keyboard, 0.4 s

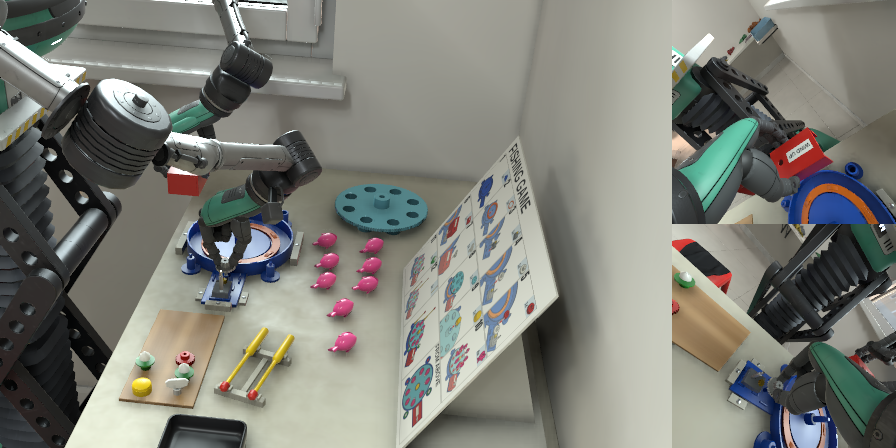R -139 715 1093, -3 99 14, -99 -4 9, 2, tips 14 33 125, 16 56 126, 6 45 64, -10 42 57, -22 41 52. L -217 634 1235, 0 100 -1, 100 0 -9, 47, tips 15 -16 124, 24 -77 125, 7 -78 126, -10 -43 56, -22 -42 51. Base. Camera 1549, 3 51 86, 100 -5 0

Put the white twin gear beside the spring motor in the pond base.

R> d3 f2 s1 x2 L> x15
